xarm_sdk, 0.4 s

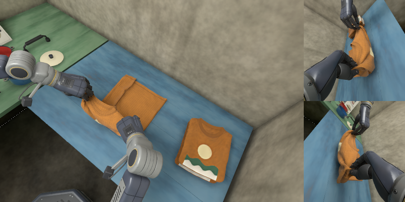R 564 -92 920, 33 6 -94, 29 94 16, 0, tips 17 41 125, 23 54 127, 5 49 126, -12 47 121, -28 48 109. L 560 146 920, 30 3 -95, -45 89 -11, 0, tips 15 -39 124, 22 -54 127, 3 -53 126, -13 -47 121, -28 -49 110. Base. Camera 382 -254 1531, 48 25 -84, 61 -79 11
right.set_servo_cartesian([564.5, -92.4, 920.3, 170.2, 17.2, 160.2])
right.set_gripper_position(0)
right.move_thumb(17.4, 41.0, 124.8)
right.move_index(22.9, 54.3, 126.8)
right.move_middle(4.9, 48.9, 125.8)
right.move_ring(-12.1, 47.2, 121.5)
right.move_little(-28.0, 48.5, 109.0)
left.set_servo_cartesian([559.9, 146.2, 920.1, -173.3, 16.0, -151.4])
left.set_gripper_position(0)
left.move_thumb(15.4, -39.1, 124.5)
left.move_index(21.8, -54.1, 126.5)
left.move_middle(2.7, -52.5, 125.6)
left.move_ring(-12.6, -47.2, 121.4)
left.move_little(-28.0, -49.2, 109.5)
base.move(0.0, 0.0, 0.0)

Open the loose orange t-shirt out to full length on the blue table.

right.set_servo_cartesian([544.7, -92.8, 910.7, 168.7, 21.0, 160.1])
right.move_thumb(20.1, 77.5, 104.7)
right.move_index(19.3, 31.2, 116.0)
right.move_middle(4.8, 38.5, 119.5)
right.move_ring(-12.1, 48.0, 121.5)
right.move_little(-27.7, 49.0, 108.9)
left.set_servo_cartesian([537.5, 145.7, 911.4, -171.3, 19.2, -150.5])
left.move_thumb(19.3, -74.8, 105.2)
left.move_index(18.6, -32.0, 115.9)
left.move_middle(4.7, -41.8, 119.8)
left.move_ring(-12.6, -47.1, 121.4)
left.move_little(-27.9, -50.0, 109.5)
base.move(0.1, 0.0, 0.0)
